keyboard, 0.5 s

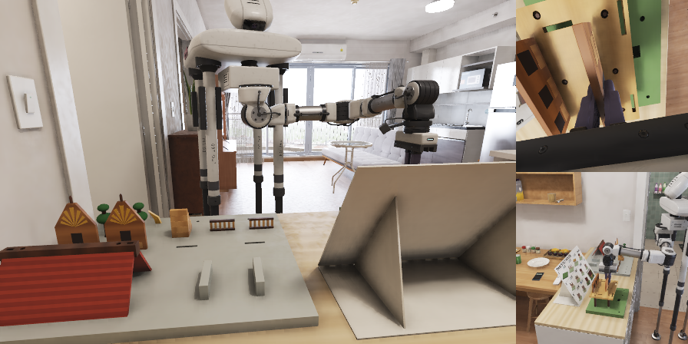R 435 180 713, 1 100 0, -10 0 100, 8. Base. Camera 344, 0 23 97, 100 1 0

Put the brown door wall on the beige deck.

> f12 s1 x8
